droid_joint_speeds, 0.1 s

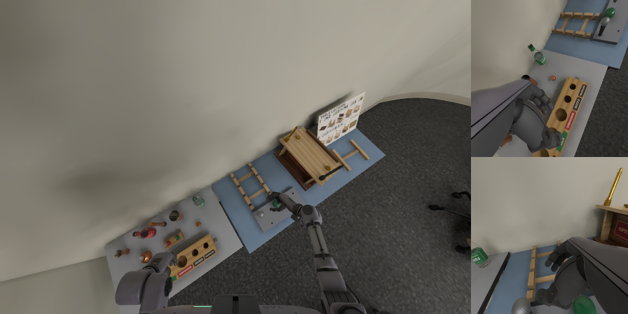R joints -15 15 85 73 -49 -25, 322 -196 163, -13 68 -72, 99 15 -4, 43, tips 15 18 124, 23 76 125, 5 76 125, -11 40 66, -27 38 59. L joints -60 -1 140 1 -75 1, 40 263 304, -53 -3 -85, -85 -1 53, 42, tips 15 -19 124, 23 -75 126, 5 -75 125, -11 -40 66, -27 -37 59. Torso joints 765. Base. Head 0 67. Camera 218 0 1074, 39 0 -92, 0 -100 0

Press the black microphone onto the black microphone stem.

[0.00, -0.12, -0.51, 0.30, 0.13, -0.79, 0.55, 0.000, 0.000, 0.000, 0.000, 0.000, 0.000, 0.000, 0.000, 0.000, 0.000, 0.000, 0.000, 0.000, 0.000, 0.000, -0.01, 0.02, 0.00, 0.01, 0.01, 0.02, 0.56, 0.000, 0.000, 0.000, 0.000, 0.000, 0.000, 0.000, 0.000, 0.000, 0.000, 0.000, 0.000, 0.000, 0.000, 0.000, 0.000, 0.000, 0.000, 0.00, 0.00, 0.00]
